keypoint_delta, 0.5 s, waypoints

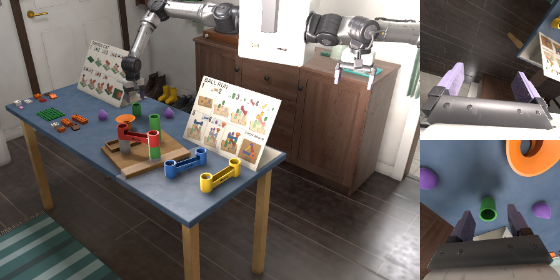R -379 802 1829, 0 100 -1, -87 0 -49, 64. L 472 495 1249, 0 100 0, -87 0 49, 94. Base. Camera 915, 0 50 87, 100 1 0

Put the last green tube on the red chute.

R495521531500501498499500500 L500500500
